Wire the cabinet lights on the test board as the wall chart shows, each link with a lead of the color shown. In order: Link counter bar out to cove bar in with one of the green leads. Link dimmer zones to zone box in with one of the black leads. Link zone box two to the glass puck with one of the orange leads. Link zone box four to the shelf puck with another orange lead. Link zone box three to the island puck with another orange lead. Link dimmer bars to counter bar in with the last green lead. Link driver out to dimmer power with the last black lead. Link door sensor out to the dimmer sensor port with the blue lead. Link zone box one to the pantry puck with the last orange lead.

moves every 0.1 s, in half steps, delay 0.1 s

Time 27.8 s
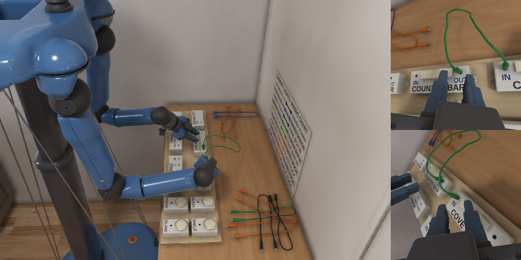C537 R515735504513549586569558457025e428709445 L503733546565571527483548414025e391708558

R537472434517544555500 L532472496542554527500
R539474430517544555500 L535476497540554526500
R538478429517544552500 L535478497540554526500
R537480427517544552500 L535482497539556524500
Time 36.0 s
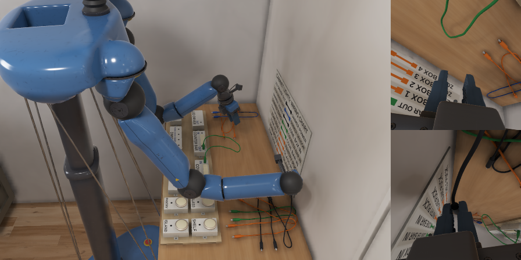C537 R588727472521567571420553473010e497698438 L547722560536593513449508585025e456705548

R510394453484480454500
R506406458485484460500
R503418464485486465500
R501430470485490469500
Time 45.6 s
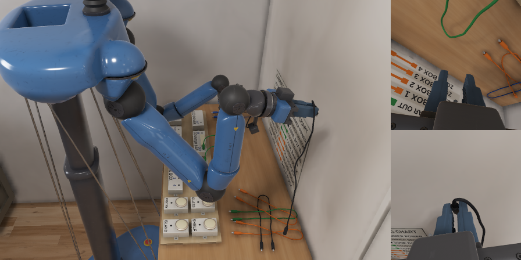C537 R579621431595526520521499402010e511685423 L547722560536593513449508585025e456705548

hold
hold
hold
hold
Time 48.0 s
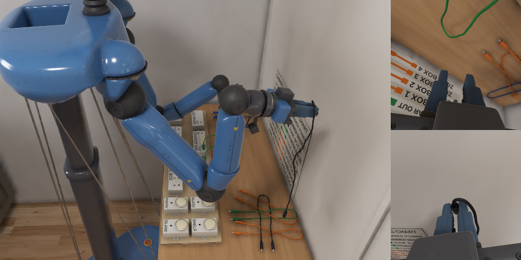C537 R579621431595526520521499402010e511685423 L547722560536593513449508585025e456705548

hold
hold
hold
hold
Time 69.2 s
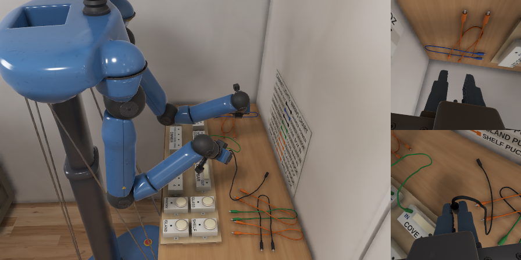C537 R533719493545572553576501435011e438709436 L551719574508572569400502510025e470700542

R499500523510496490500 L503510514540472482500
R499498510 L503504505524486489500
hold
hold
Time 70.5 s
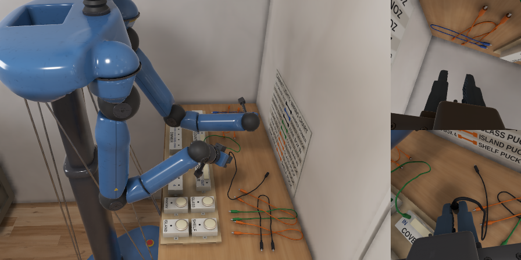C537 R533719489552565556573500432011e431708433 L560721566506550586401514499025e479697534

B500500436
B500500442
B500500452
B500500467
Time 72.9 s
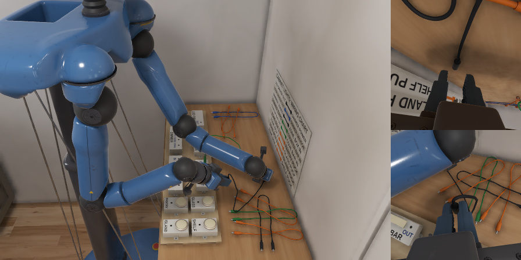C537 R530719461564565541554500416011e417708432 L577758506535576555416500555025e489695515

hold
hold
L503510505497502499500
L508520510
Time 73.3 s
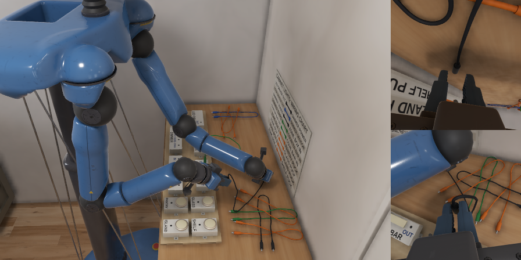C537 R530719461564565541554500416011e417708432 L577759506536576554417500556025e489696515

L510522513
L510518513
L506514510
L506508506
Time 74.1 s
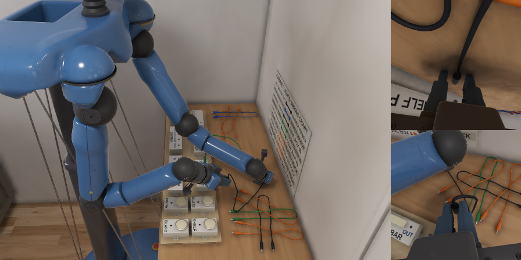C537 R530719461564564541554500416011e417708432 L579764510536577553417500556024e491694516

hold
hold
hold
hold
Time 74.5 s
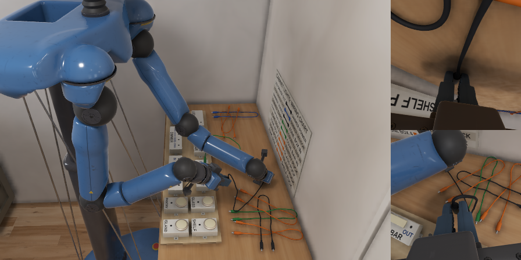C537 R530719461564565541554500416011e417708432 L579764510536577553417500556011e491694516

hold
R500490500501500497500 L501482497492490493500
R500478500 L503460496481478486500
R502470499502500495500 L503440496470468480500
R503466498501502493500 L499428494463462475500
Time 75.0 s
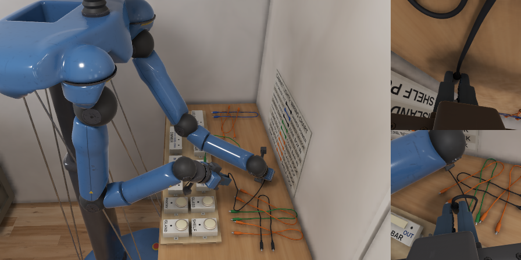C537 R530717461565564541554500416011e417708432 L580760509537579550413509549011e490696517

R507460496501502493500 L499420489457462471500
R512456493502504492500 L499416487452464472500
R521456488502506492500 L496414484447466475500
R530460483501506490500 L491416484444470474500
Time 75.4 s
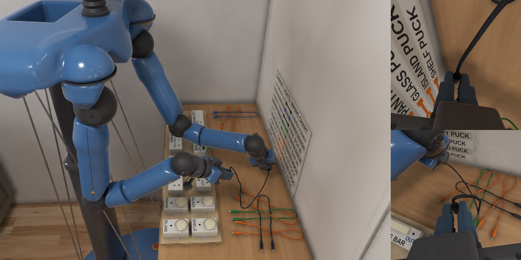C537 R531708460569559541552498415011e419709433 L580743507542584534409539515011e484700522

R539468480501508493500 L482420485443472476500
R545476477500510496500 L475420484440474478500
R547484474498510497500 L471424484437478482500
R549492473497510499500 L466428484437480485500
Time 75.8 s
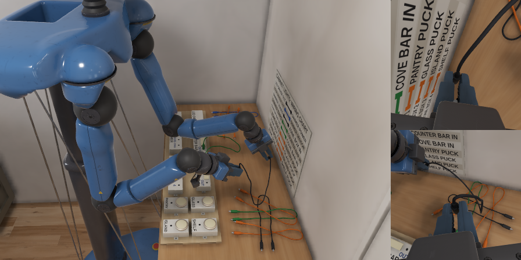C537 R538701456574555538548496412011e427710433 L577727504551585510417552480011e476704528

R549500473498510501500 L466434484437480489500
R549506473499510503500 L472442486434480493500
R545508475500508504500 L481452490435480497500
R542510477499508507500 L487464493437480503500
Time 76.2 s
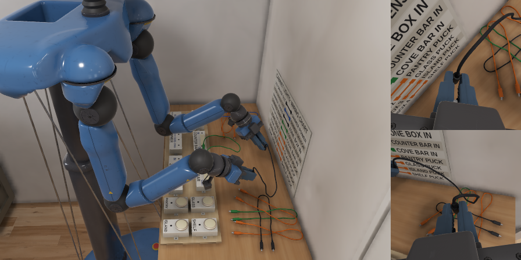C537 R551701450577556531540495409010e438710433 L569709500562575476430538440011e467707534

R536510482499508507500 L492478498444480506500
R529510486500506509500 L495490503454482507500
R516506491 L499494503472490504500
hold
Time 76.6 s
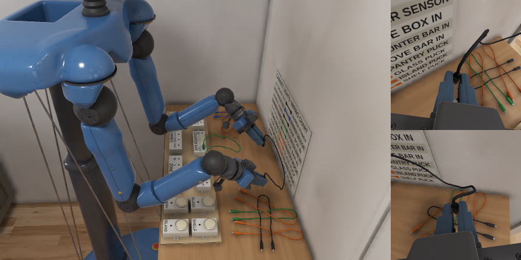C537 R559703446575561527536498407010e447709433 L567704499565562456440505420011e461709537

hold
hold
hold
hold
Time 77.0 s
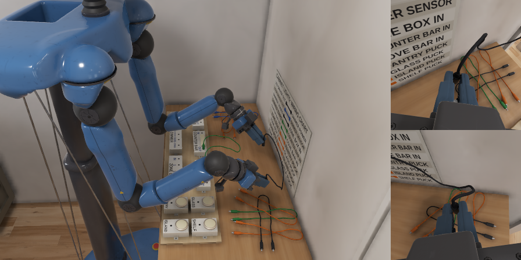C537 R560703445575561527535498406010e447709433 L567704499565561454441502419011e461709538

hold
B497503501
B492508504
B486514507
B480519510
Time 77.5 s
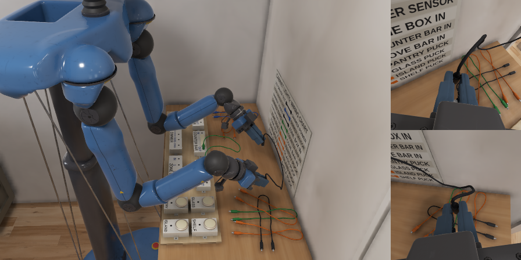C537 R559704447574561527536498407010e446709434 L566704501565561455442502419011e459709540

B475524512
B471528514
B467532516
L498500501 B465534517
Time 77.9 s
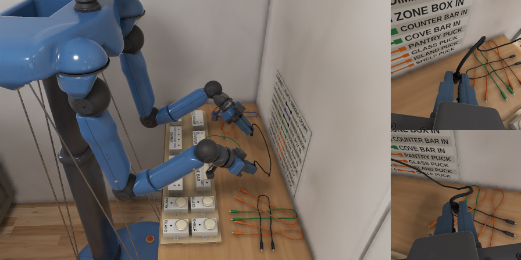C537 R551704464573561530539498408010e439709447 L556704519567561457445502417011e448709552

B464535518
B463535518
B463534518
B465533517
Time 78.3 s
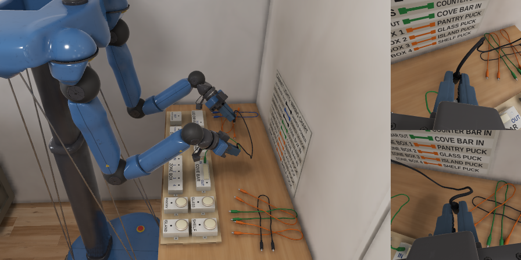C537 R538704489572561534544498410011e427709465 L540704543569561461449502414011e430709571

B468531516
B471528514
B475524512
B480520510
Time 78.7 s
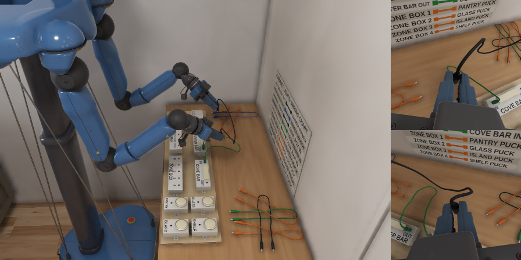C537 R524703510570561537549497413011e416709481 L523704565571560464454502411011e413709587

B485514508
B491508505
hold
hold
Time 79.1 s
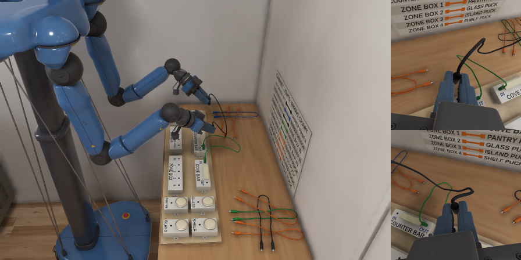C537 R518703520569561539551497414011e410709488 L515704575572560466456502410011e405709594

hold
hold
hold
hold
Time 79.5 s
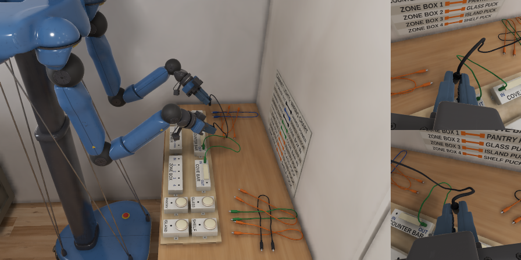C537 R519704519569561539551498414011e410709488 L516704574572561466456502410011e405709594

hold
hold
hold
hold
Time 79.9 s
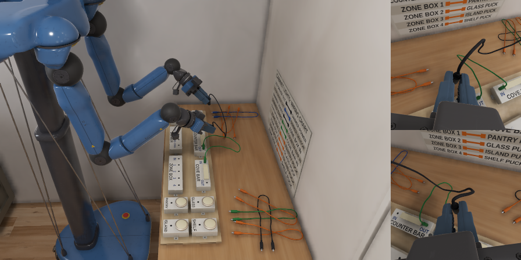C537 R518703520569561539551498414011e410709488 L516704575572561466456502410011e405709594

hold
hold
hold
R497524502499502503500 L496524497501498502500
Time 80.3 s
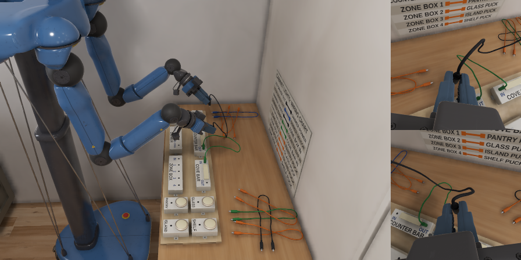C537 R518704520569561539551498414011e410709488 L516704574572561466456502410011e405709594

R491554505499504503500 L490554494500496504500
R473574513499506503500 L473574485500494504500
R452584520500504504500 L454582475
R431580529 L433580466
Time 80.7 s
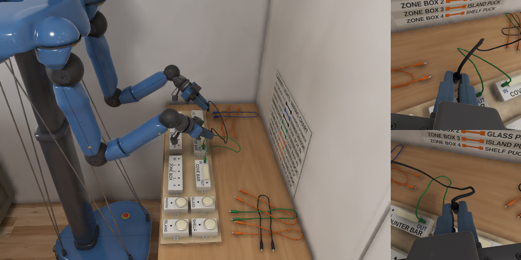C537 R516714521569563537548498413011e403710488 L514714573571563468458501409011e398710594

R416572535500498500500 L420574462498502501500
R409566534500494500500 L411566460498506501500
R410564532503492501500 L412562462498508501500
R417566528501492502500 L420564467499506503500
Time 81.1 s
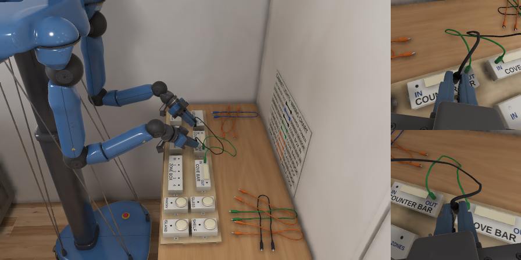C537 R501729527568564537549499413011e384709483 L500729566571563468458501409011e378709596

R428566522501494502500 L429566475499506503500
R449556512501496502500 L450558484501504502500
R468544504 L468544492
R487524501 L485522497
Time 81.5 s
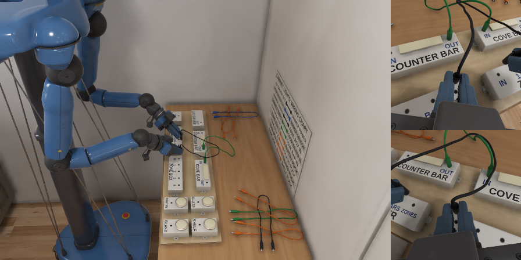C537 R483744533565564541553500415011e372706476 L482745559568564465454500411011e365706602

L497508499
R500500500
hold
hold
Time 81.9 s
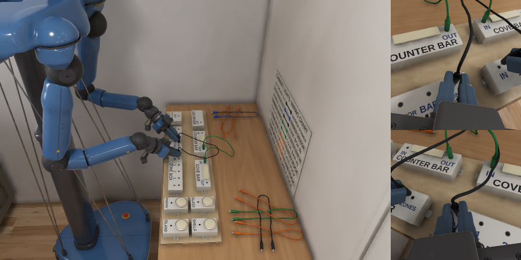C537 R481748533565564541554500416011e371706475 L480748559568564465454500411011e364705603

R498504501 L498502501
R497510499498500501500 L498508501
R497512499 L498512501
R498514501 L498512501
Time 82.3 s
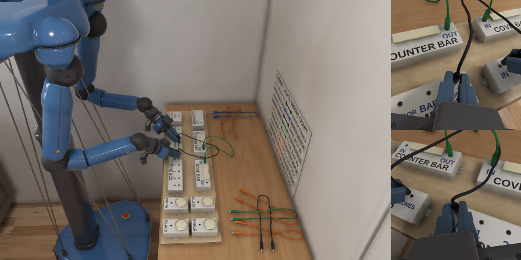C537 R481749533565565541554500416011e371706475 L480749559568564465454500411011e363705603

R497516499 L498514501499500503500
R496518497499498503500 L497518502500500504500
R496524497498498505500 L495524503503500505500
R495528496497500506500 L495528503
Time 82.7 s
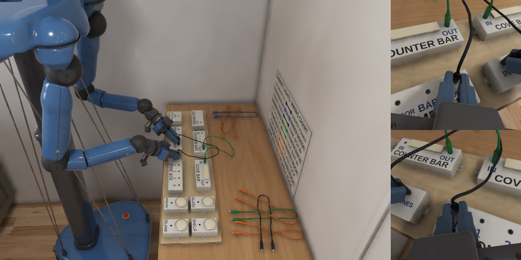C537 R481751533565564542554500416011e371705475 L479751559568564464454500411011e364705603

R495526496 L495528503
R496520497
L497518504502500508500
hold
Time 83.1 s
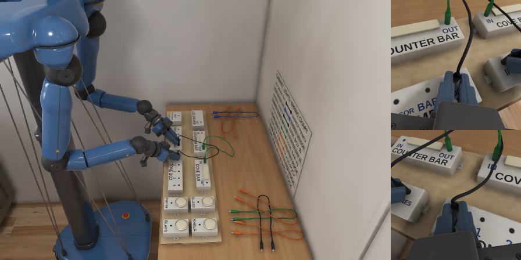C537 R480752533565564541554500416011e371705475 L479753559568564464454500411011e364705603

hold
R499508498497500504500 L498508501502500503500
R501500502499500503500 L502498499501500502500
R501498502 L503496501
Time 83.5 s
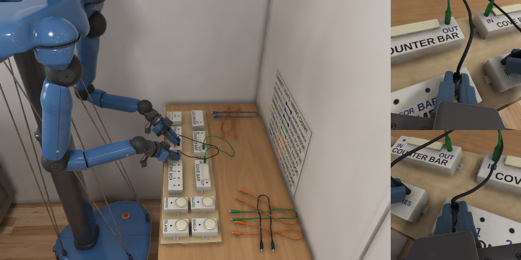C537 R480752533565564541554500416011e371706475 L479753559568564464454500411011e364705603

hold
hold
hold
hold
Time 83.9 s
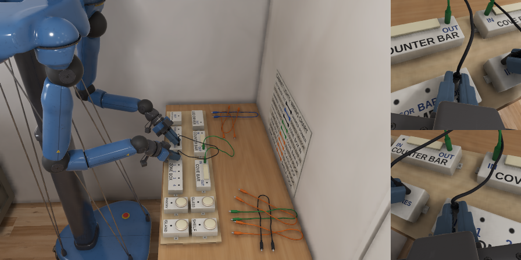C537 R480752533564565541554500416011e371706475 L479753559567565464453499411011e364705602

L500500500500500500500
hold
hold
R501496502
R501498502502500499510 L500500500500500500510
R501498502501500497509 L500500500500500500509
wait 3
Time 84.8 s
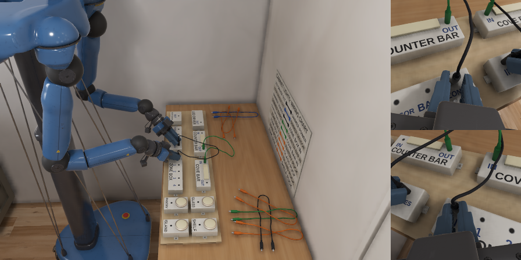C537 R480752533564565541554500416011e371706475 L479752559567565464454499411021e364705602

hold
R493498495 L491494505
R479488487499500503500 L474482515
R465476478500500504500 L460468522504504500500
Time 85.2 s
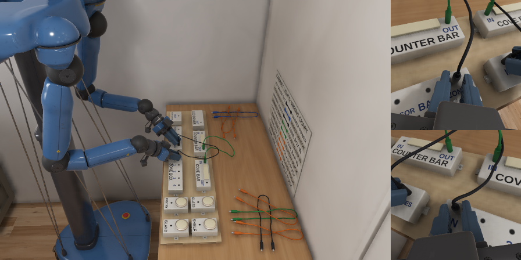C537 R481752533565564541554500416020e370705475 L479752559567565464453499411020e363705603

R458464473505502504500 L456454524513512495500
R460456474512508509500 L467446523525522491500
R480454481525518520500 L491448521539534488500
R502456487534524529506 L516454521549540484506
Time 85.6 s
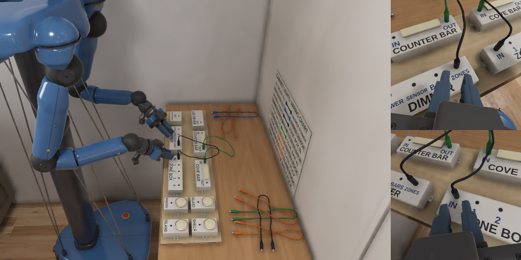C537 R472744527563566542552506414020e361702473 L470743564566567465446510417020e354701603

R517460489538526531500 L534462524553540484500
R525462488540528531500 L543464529554540486500
R532462484540526531500 L550466532555540488500
R538462481539524533500 L556468535555538488500
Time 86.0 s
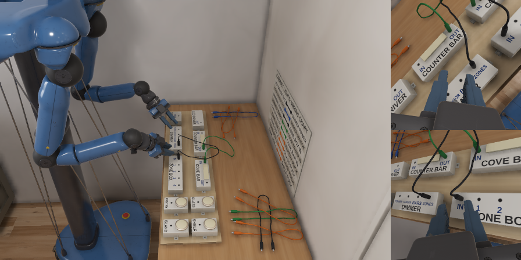C537 R474735524557566549529540413026e363703480 L476733570564572472427544448026e361704600

R546466479539522533500 L561472539555538492500
R553470475540518535500 L563476543555540497500
R555474472541514537500 L563478543556540501500
R554478470539510538500 L563482543555540504500
